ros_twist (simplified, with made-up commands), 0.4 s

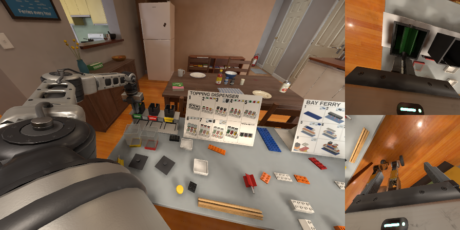R 271 -259 260, 0 0 -100, 0 -100 0, 110. L 355 637 156, 1 0 -100, 58 -82 0, 7. Base. Head 45 38. Camera 101 61 579, 56 56 -61, 71 -71 0

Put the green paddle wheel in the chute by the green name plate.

right_twist: {linear: {x: 0.000, y: 0.000, z: 0.000}, angular: {x: 0.00, y: 0.00, z: 0.00}}
right_gripper: {position: 0.110}
left_twist: {linear: {x: 0.000, y: 0.000, z: -0.001}, angular: {x: 0.00, y: 0.00, z: 0.00}}
left_gripper: {position: 0.020}
cmd_vel: {linear: {x: 0.000, y: 0.000}, angular: {z: 0.000}}
head: {pan: 0.00, tilt: 0.00}
